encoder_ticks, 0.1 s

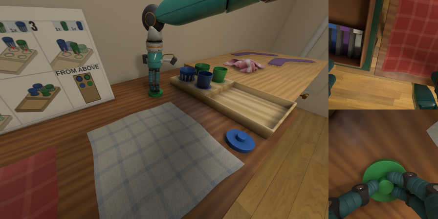R joints 66 67 -63 84 81 -75 -99, 513 -355 30, 1 1 -100, -64 76 0, 13, tips 0 -14 143, 12 14 144, -12 18 145. L joints 73 106 -58 129 -77 80 -46, 338 361 218, 0 0 -100, 0 -100 0, 126, tips 0 75 145, 12 -74 147, -12 -74 147. Torso joints 461. Base. Head -45 38. Camera 168 -61 260, 56 -56 -62, -71 -71 0
2795,2807,1332,3005,2973,1196,926,13,0,-14,143,12,14,144,-12,18,145,2880,3251,1391,3519,1171,2963,1522,126,0,75,145,12,-74,147,-12,-74,147,461,0,0,2048,1536,2481

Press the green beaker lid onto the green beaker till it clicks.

2795,2808,1332,3006,2973,1195,926,0,0,-10,142,12,13,145,-12,12,144,2880,3251,1391,3519,1171,2963,1522,126,0,75,145,12,-74,147,-12,-74,147,461,0,0,2048,1536,2481
